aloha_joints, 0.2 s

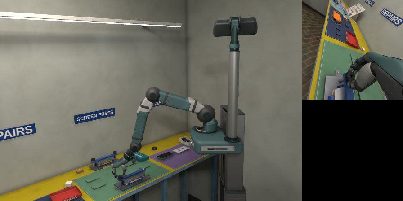R joints -1 62 103 -23 -5, 620 18 81, 1 -5 -100, 100 8 1, 21, tips 5 27 123, 22 62 125, 4 64 124. Torso joints 873. Base. Camera 255 1477 871, 9 -98 -19, -100 -9 -4
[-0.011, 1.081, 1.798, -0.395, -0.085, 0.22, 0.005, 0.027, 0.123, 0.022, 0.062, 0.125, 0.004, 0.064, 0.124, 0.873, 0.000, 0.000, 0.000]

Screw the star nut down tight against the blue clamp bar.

[0.020, 1.088, 1.827, -0.454, 0.322, 0.04, 0.021, 0.057, 0.112, 0.021, 0.046, 0.118, 0.004, 0.054, 0.120, 0.873, 0.000, 0.000, 0.001]
